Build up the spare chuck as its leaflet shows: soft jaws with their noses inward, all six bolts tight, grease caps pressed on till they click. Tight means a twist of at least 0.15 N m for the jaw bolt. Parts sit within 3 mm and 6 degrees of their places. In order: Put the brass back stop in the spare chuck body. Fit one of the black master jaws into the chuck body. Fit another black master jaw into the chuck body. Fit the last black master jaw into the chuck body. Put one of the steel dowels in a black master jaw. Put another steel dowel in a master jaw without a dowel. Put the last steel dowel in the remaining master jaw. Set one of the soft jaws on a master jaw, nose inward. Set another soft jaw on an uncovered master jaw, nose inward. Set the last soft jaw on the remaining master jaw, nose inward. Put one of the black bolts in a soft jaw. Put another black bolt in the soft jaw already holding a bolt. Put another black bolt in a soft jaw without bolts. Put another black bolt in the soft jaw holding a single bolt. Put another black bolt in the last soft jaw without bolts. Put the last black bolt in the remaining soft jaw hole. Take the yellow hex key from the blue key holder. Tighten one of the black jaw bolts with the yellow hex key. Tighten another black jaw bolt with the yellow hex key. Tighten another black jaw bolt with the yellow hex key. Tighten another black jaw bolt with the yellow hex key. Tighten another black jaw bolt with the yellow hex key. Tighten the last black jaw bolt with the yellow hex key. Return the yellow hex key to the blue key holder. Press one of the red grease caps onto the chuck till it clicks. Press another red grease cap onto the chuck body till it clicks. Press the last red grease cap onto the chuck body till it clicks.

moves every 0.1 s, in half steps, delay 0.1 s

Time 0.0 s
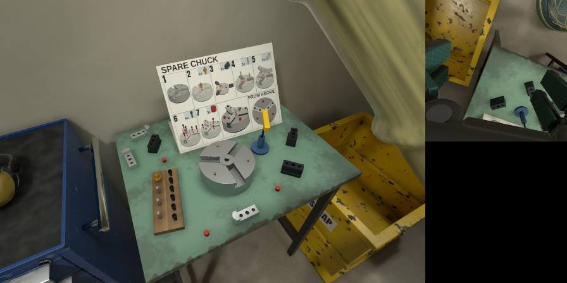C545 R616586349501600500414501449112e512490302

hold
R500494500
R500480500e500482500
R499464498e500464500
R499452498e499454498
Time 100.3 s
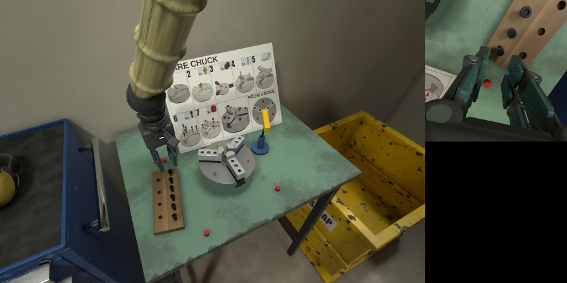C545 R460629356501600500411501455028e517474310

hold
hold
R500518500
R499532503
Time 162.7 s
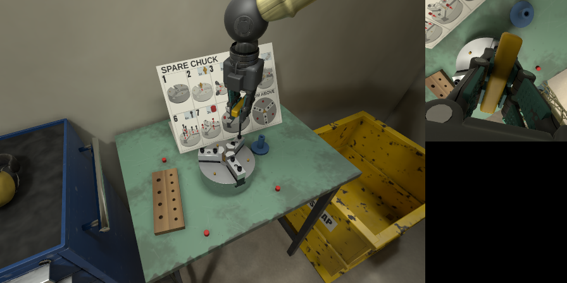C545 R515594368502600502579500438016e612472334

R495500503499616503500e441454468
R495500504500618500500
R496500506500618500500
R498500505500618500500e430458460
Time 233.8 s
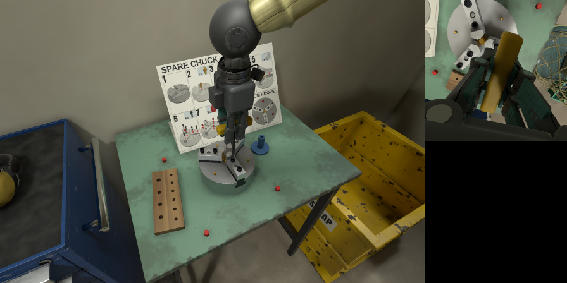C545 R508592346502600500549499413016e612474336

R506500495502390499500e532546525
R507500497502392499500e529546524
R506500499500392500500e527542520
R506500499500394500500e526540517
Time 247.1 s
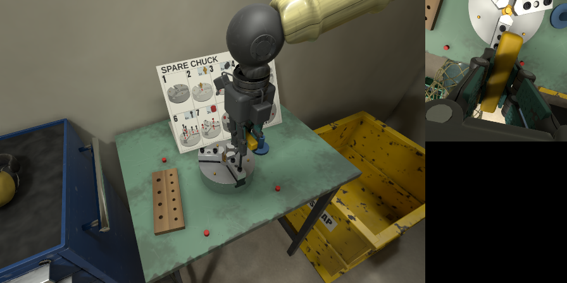C545 R515591337501600501588499548016e628492343

hold
R499498498500500500500
hold
R499500498
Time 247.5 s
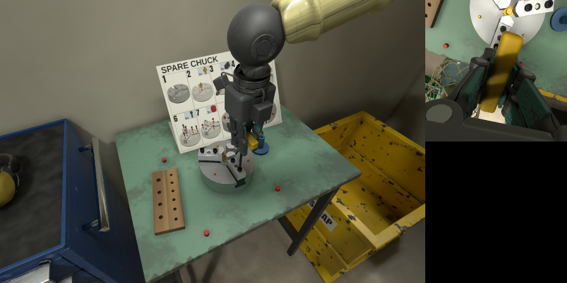C545 R515591337501600501587499549016e628492343

R501504497
R501508497
R499510498
R497510499500522500500
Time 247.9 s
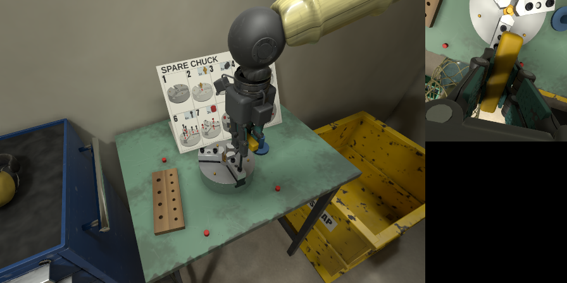C545 R515592336501600501587499549016e628492343

R495506498500564500500
R495502498500594500500e480470490
R493500499500604500500
R492500502498606501500
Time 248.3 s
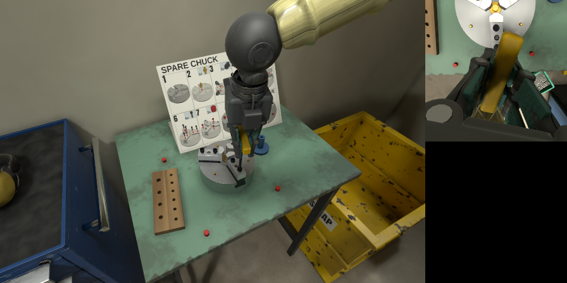C545 R514593336501600501600499501016e625489342

R492500502500608500500e474460481
R492500502502608499500e474462481
R493500503500610500500
R494500507501610502500
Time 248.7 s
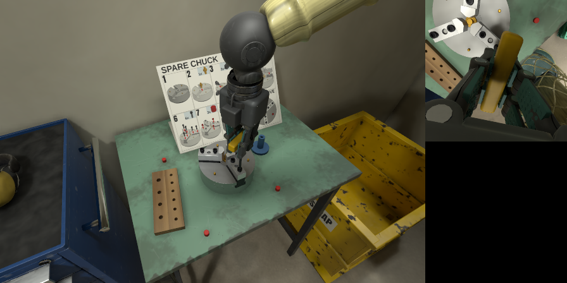C545 R513593337502600500569499428016e619480338

R496500506501612502500e469452471
R497500508500612500500
R499500507500614500500e463450464
R501500506503616501500
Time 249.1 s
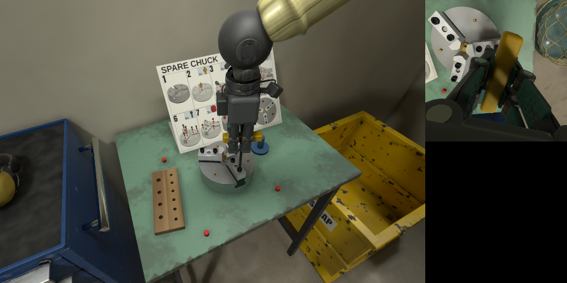C545 R512593339502600498492498400016e612470332

R503500505503616501500
R503500507500618500500e452444450
R504500505500618500500e447446448
R506500504500618500500
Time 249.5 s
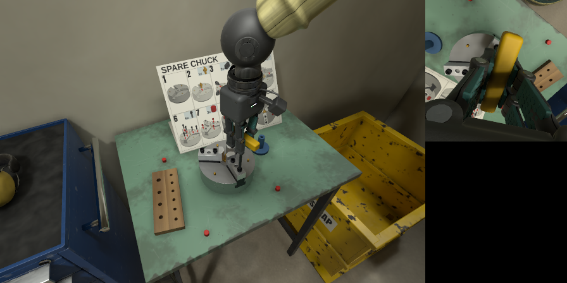C545 R513593340501600498418499443016e603458322

R507500501502618499500
R506500499502618499500e424446427
R507500497502618499500
R507502497500616500500
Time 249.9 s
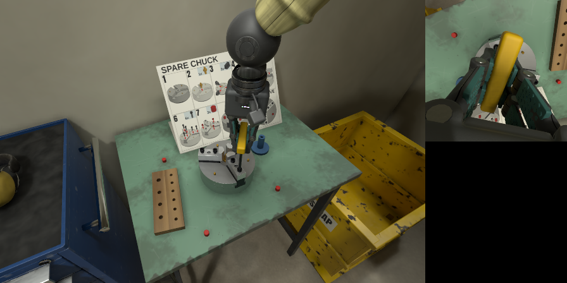C545 R514593340499600499404500529016e589446308

R506502495500618500500e417466431
R504502494501618497500
R503502492501618497500
R503502492502616499500e410486430
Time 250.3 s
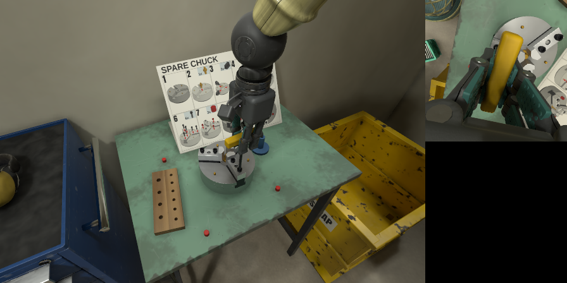C545 R516593339499600499463500593016e572439293

R502496495502580499500
R502486499501524497500
R499484503501462497500
R500490504502414499500
